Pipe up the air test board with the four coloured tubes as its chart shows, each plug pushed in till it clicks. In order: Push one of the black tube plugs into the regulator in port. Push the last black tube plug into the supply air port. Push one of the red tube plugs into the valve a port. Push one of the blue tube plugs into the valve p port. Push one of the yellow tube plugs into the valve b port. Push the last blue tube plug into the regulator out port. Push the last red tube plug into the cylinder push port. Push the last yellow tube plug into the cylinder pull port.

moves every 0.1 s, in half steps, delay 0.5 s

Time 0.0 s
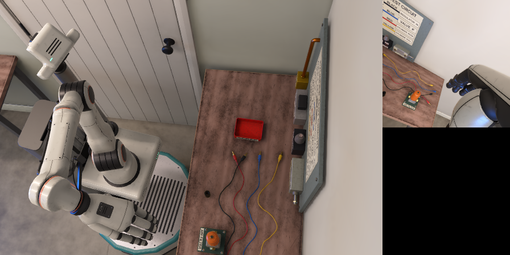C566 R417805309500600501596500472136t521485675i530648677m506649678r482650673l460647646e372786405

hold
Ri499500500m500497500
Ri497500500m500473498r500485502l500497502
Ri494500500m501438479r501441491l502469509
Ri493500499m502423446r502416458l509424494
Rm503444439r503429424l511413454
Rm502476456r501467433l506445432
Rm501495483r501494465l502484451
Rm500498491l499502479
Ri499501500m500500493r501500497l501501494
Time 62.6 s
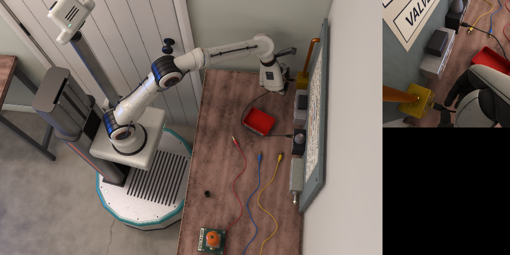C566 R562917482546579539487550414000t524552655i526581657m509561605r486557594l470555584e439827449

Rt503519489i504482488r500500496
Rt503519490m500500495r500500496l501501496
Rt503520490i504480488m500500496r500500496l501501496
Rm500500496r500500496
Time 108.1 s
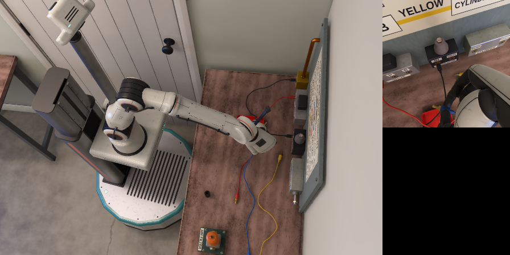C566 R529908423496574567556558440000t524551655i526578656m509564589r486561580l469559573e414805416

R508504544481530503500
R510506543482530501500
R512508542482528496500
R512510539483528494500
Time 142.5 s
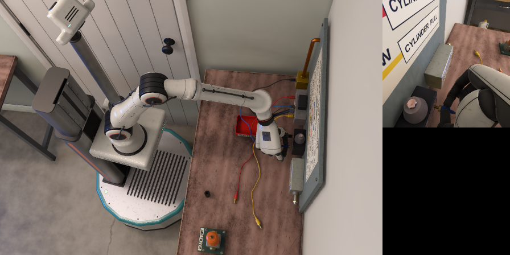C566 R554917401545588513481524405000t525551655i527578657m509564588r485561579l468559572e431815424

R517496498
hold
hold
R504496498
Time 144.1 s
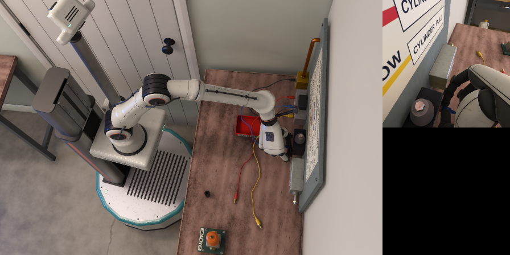C566 R557917401546588513481524405000t522552655i530578658m509564588r485561579l468559572e433816424

R510496497t505520490i504481488
R511496496
R512496498
R511496499t507519490
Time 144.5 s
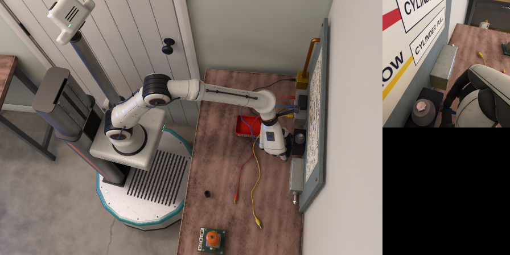C566 R557917401545588513481524405000t521552654i526579657m509564588r485561579l468559572e433817424

hold
R510496497
R505498497
R503498496
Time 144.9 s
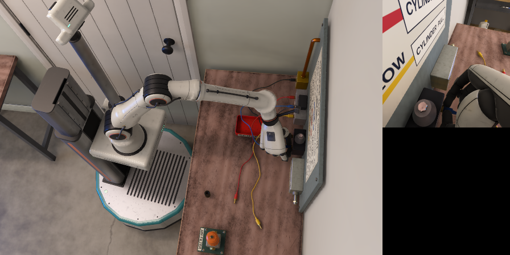C566 R558916401545588513481524405000t520552654i526579657m509564588r485561579l468559572e434817424

R499498498
R496498497
hold
hold
Rt505515493i503485491
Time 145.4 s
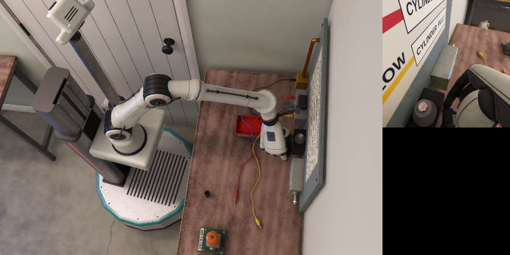C566 R558916401546588513481524405000t520552654i526579657m509564588r485561579l468559572e434817424

Rt502505498i501495497
Rt500499500i500501500l500500501
Rt500498500l500500501
Rt500498500i500502500l501500500
R497500499t500498500i499503500l501500500
Rt501495501i499508500m500499503r500499502l501499501
Rt503490500i499510499m500499508l500500504
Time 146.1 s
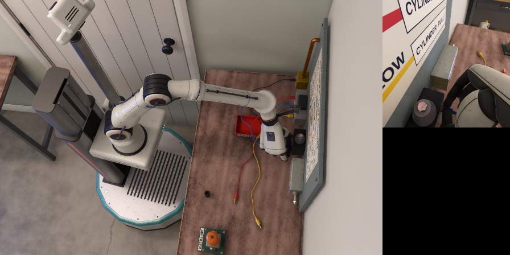C566 R557916401546588513481524405000t520551654i526579657m509564588r485561579l468559572e433817424

Rt503492500i499507499m500499508r501497509l501498505
Rt503498500m500500509r500498505l502497508
R495494498m499500508r500498509l501498505
R487482498t501503500m499499507r500499507l500501504
R476470497m500499505r500499506l501500502
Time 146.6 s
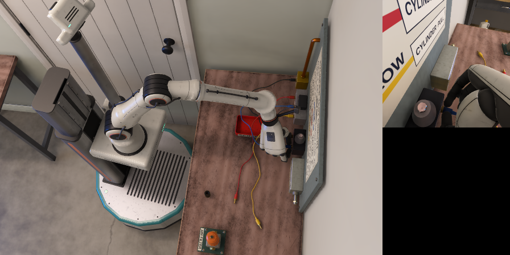C566 R557917401545588513481524405006t521547655i525585657m509564590r485561580l468559573e433817424

R463470491500508500500l501500502
R456480483497516499500
R455492477496526500500r500500501l500499502
R454500475496534500500
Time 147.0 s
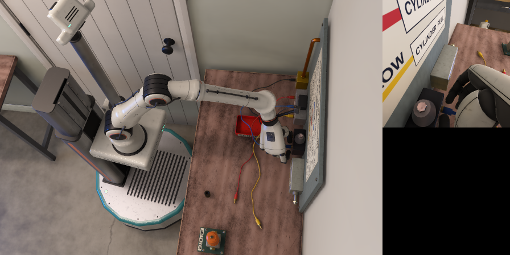C566 R557916401545588513481524405013t524542655i525590657m509563602r486558589l469556580e432816424

R457504476496536500500
R459506475494536501500l501500501
R459508475495538503500
R461508476495538503500
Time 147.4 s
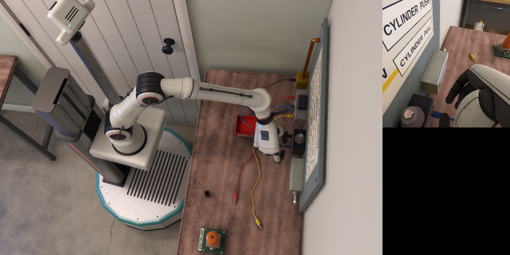C566 R548911397547588506470522407011t524544655i525591657m509562605r486557593l469556583e426812424

R461510476495538503500
R464510476495538503500
R464510476495536503500
R464510476495536503500
